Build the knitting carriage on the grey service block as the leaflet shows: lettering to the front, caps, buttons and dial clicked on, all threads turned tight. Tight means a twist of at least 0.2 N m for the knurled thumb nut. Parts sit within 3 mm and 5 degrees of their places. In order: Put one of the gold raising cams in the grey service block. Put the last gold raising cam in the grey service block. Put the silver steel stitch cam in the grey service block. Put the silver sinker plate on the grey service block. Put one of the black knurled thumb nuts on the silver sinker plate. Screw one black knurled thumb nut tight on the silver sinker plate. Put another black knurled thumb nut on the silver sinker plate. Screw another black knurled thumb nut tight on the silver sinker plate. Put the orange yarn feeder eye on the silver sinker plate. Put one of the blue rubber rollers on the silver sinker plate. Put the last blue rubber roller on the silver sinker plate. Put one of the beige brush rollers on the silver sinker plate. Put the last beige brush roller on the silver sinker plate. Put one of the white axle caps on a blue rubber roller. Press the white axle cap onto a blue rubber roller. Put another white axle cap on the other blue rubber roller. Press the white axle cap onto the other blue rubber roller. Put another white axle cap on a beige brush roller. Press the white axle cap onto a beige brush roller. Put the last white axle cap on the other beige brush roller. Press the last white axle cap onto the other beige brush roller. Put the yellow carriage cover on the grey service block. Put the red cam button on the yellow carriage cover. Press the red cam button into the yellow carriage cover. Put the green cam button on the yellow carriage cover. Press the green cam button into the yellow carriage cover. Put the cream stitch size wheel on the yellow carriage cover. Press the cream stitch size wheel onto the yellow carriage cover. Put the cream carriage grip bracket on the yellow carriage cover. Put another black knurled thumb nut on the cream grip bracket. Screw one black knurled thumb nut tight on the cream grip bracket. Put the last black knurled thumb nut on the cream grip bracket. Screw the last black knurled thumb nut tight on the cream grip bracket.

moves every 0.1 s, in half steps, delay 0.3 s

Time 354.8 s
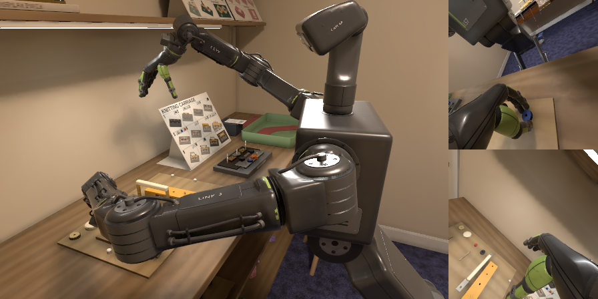C522 R445550490500600500404500527096t515488623i521606624m504606625r487607622l472604602e526535521 L449638410501600501401501490020t515473625i524437625m506439626r490460566l479461560e465577352

Lt501487497i499503498m500505498r500500497
Li499504499m500506498l501500497
Li499505499r500500497
Lr500500497l501500498
Ll500500498
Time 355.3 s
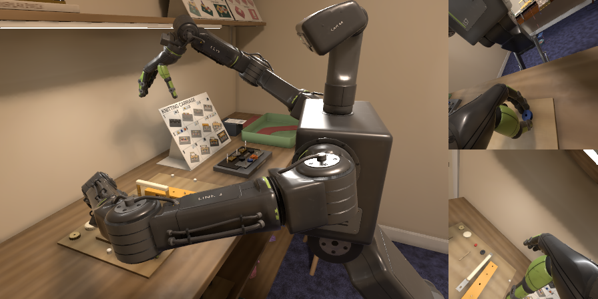C522 R445550490500600500404500527096t515488623i521606624m504606625r487607622l472604602e526535521 L449638410501600501401501490017t515471625i524438625m507439626r490460564l479461558e465577352

Lr500500497l500500498
hold
L503488498r500499497l500499498
L503464498
L502444499
L502438499r499499499l500499498
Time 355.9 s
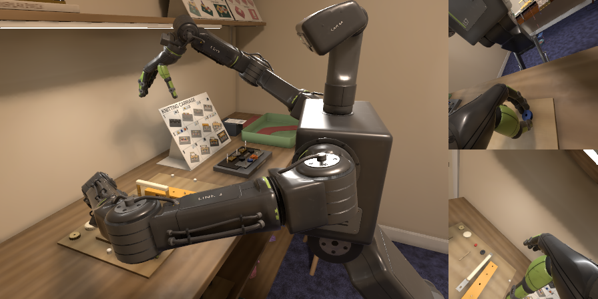C522 R445550490500600500404500527096t515488623i521606624m504606625r487607622l472604602e526535521 L449638410501600501401501490017t515471625i524439625m507440626r490460559l479461554e465577352

L500440500
L502440499
L502454499r500498499e499474498
L502478499
hold
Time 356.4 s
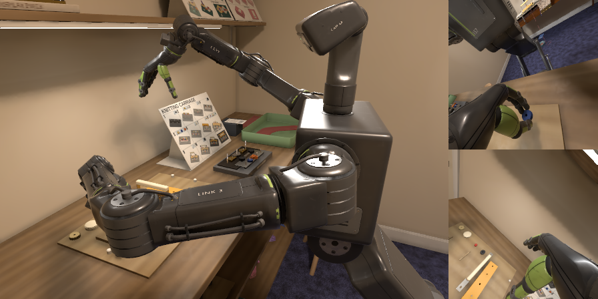C522 R445550490500600500404500527096t515488623i521606624m504606625r487607622l472604602e526535521 L450625410501600501401501490017t515471625i524439625m507440626r490459557l478459552e465572350

hold
hold
hold
B500499499
B500493491
L502498499 B499483476
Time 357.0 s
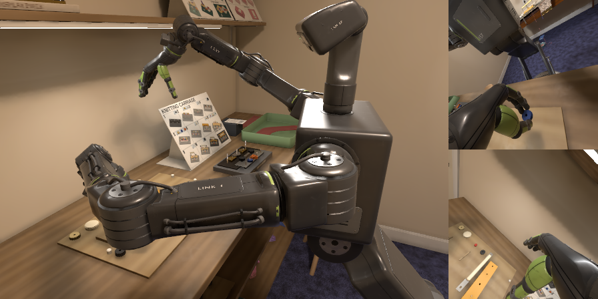C522 R445550490500600500404500527096t515488623i521606624m504606625r487607622l472604602e526535522 L450619410502600501401502490017t515471625i524439625m507440626r490457556l478459551e465569350

B498471459
B498461445
B497454436
B497452433
B497455437
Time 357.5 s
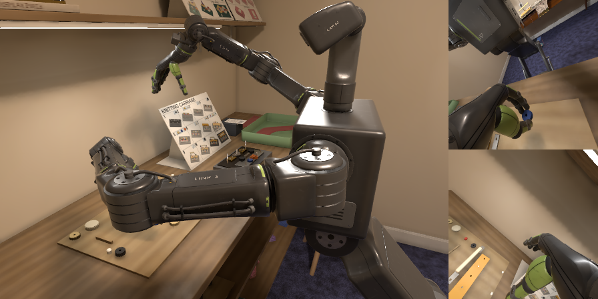C522 R455549508501600501407500536096t515488623i521606624m504606625r487607622l472604602e537535531 L453620427502600501400502499017t515471625i524439625m507440626r490457556l478459551e463569363

B497461445
B497469456
B499481472
B500492487
B502493488
